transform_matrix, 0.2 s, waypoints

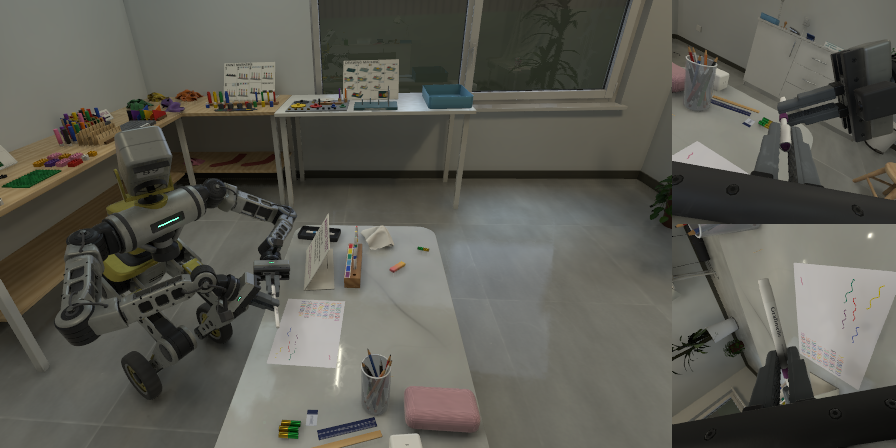R 551 10 199, 48 62 -62, -49 -40 -77, 10. L 513 51 199, 73 -67 -12, -66 -74 15, 10. Base. Camera 1213 -546 919, -53 69 -49, 80 59 -4
right matrix: 0.727 -0.493 0.478 0.551 -0.677 -0.398 0.619 0.010 -0.114 -0.774 -0.623 0.199; gripper: 0.010
left matrix: 0.191 -0.656 0.730 0.513 0.032 -0.739 -0.673 0.051 0.981 0.152 -0.120 0.199; gripper: 0.010
base: 0.000 0.000 0.000

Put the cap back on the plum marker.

right matrix: 0.720 -0.494 0.487 0.540 -0.686 -0.399 0.609 0.020 -0.106 -0.772 -0.626 0.201; gripper: 0.000
left matrix: 0.191 -0.656 0.730 0.524 0.032 -0.739 -0.673 0.041 0.981 0.152 -0.120 0.197; gripper: 0.000
